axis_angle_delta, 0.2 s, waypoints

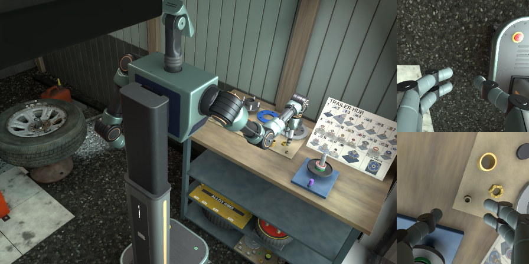R 600 -340 957, 0 0 -100, 92 40 0, 59, tips 0 -38 145, 12 37 147, -12 38 147. L 105 331 594, -2 12 -99, -8 -99 -12, 30, tips 0 24 145, 12 -23 147, -12 -23 147. Base. Camera -793 -730 2028, 64 45 -62, 61 -79 6

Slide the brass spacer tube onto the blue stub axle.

right position: 1.0 4.9 -2.5; rotation: 0.00 0.01 1.00 4.0; gripper: 5.9; thumb: 0.0 0.0 0.0; index: 0.0 0.0 0.0; middle: 0.0 0.1 0.0
left rotation: 0.82 -0.57 0.06 0.1; gripper: 3.0; thumb: 0.0 0.0 0.0; index: 0.0 0.0 0.0; middle: 0.0 0.0 0.0
base: 0.0 0.0 0.0
